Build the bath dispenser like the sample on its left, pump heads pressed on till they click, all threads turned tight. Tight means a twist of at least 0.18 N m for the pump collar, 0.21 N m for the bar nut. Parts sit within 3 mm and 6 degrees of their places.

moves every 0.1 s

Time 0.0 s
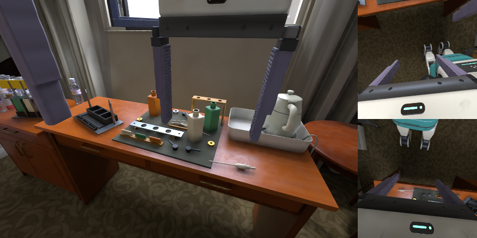C530 R509534302500600500406500534128e559481248 L448522293500600500594500466128e392481250 E520530

hold
B500500502
B500500508
B500500517
B500500525
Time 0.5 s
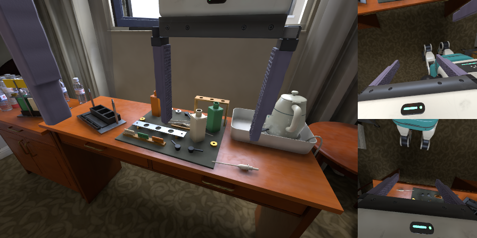C530 R509534302500600500406500534128e559481248 L448522293500600500594500466128e392481250 E520530

R499500500 B500500533
B500500541
L499500500 B500500548
B500500554
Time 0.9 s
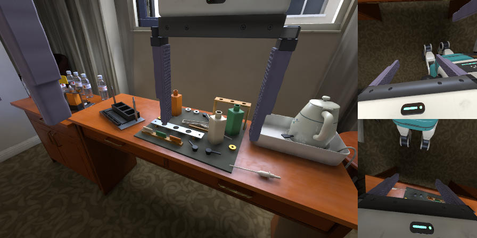C530 R509534302500600500406500534128e559481248 L448522293500600500594500466128e392481250 E520530

B500500560
B500500566
R499500500 B500500571
L499500499 B500500575
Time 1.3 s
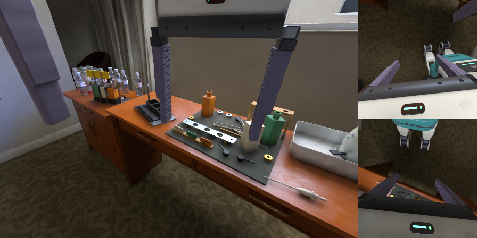C530 R508534302500600500406500534128e559481248 L448522293500600500594500466128e392482250 E520530

B500500578
B500500580
B500500581
B500500582
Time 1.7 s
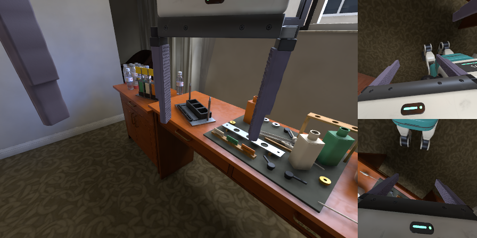C530 R508534302500600500406500534128e559481248 L448522292500600500594500466128e392482250 E520530

B500500582
B500500581
B500500579
B500500576
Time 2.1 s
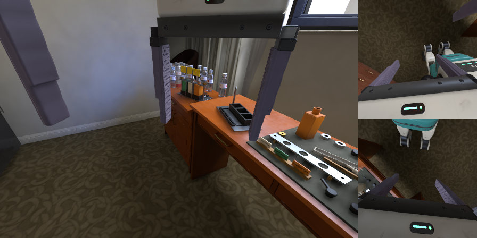C530 R508534302500600500406500534128e558481250 L448522292500600500594500466128e391482247 E520530

B500500572
B500500568
B500500563
B500500557
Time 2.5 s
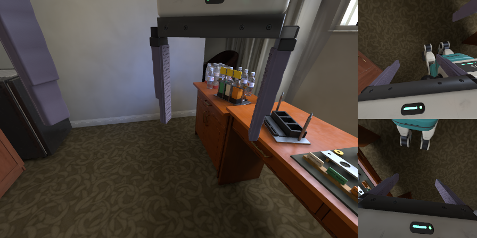C530 R508534302500600500406500534128e559481248 L448522292500600500594500466128e392482250 E520530

L501500500 B500500551
R501500500 B500500544
B500500536
B500500529
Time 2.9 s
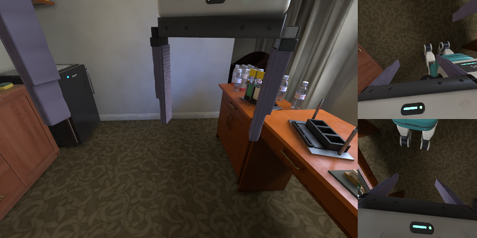C530 R509534302500600500406500534128e559481249 L448522292500600500594500466128e392482249 E520530

B500500521
B500500513
R501500500 L501500501
B504500500
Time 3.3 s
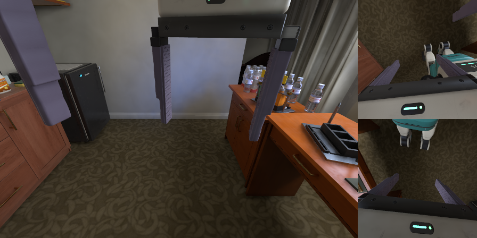C530 R509534302500600500406500534128e559481248 L448522293500600500594500466128e392482250 E520530

B510500499
B518500500
B524500500
B531500500
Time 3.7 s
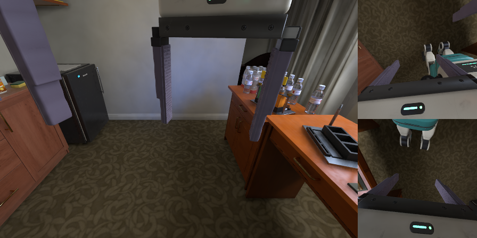C530 R509534302500600500406500534128e559481248 L448522293500600500594500466128e392481250 E520530

B537500500
B543500500
B548500500
B553500501
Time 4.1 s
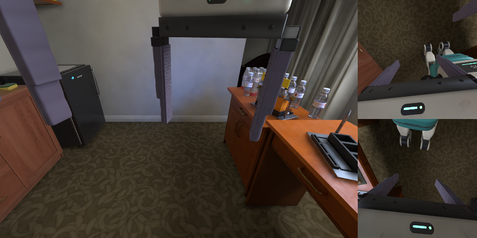C530 R509534302500600500406500534128e559481248 L448522293500600500594500466128e392481250 E520530

B557500501
B561500500
B564500500
B567500500
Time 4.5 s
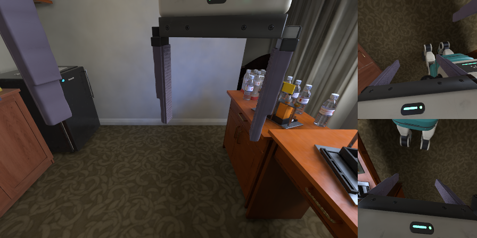C530 R509534302500600500406500534128e561481251 L448522293500600500594500466128e393481254 E520530

B569500500
B571500500
B572500500
B572500500
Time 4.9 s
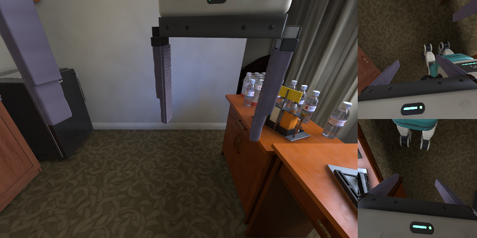C530 R509534302500600500406500534128e559481248 L448522293500600500594500466128e392481250 E520530

B572500500
B571500500
B569500500
B566500500
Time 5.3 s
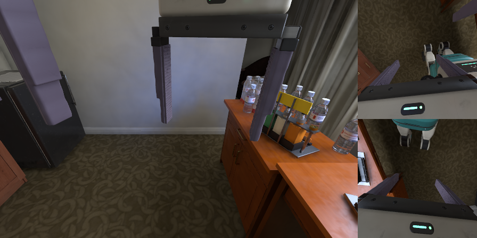C530 R509534302500600500406500534128e559481248 L448522293500600500594500466128e392481250 E520530

B563500500
B559500500
B555500500
B550500500
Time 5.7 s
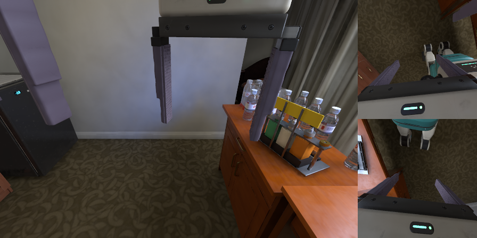C530 R509534302500600500406500534128e559481248 L448522293500600500594500466128e392481250 E520530

B545500500
B540500500
B534500500
B528500501
